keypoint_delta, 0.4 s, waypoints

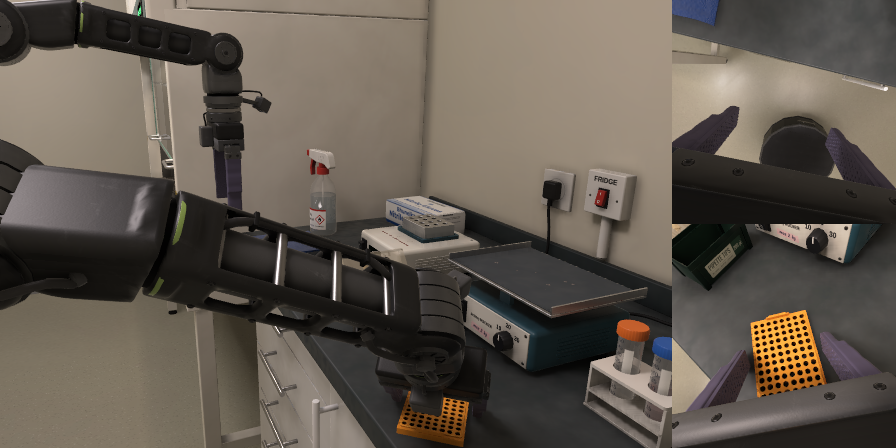R 129 392 574, 21 74 64, 95 0 -32, 90. L -204 223 965, 0 100 0, 38 0 -93, 110. Camera 412, 0 27 96, 100 0 0

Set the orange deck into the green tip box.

R500500500515500495484500505 L500500500500500500500500500
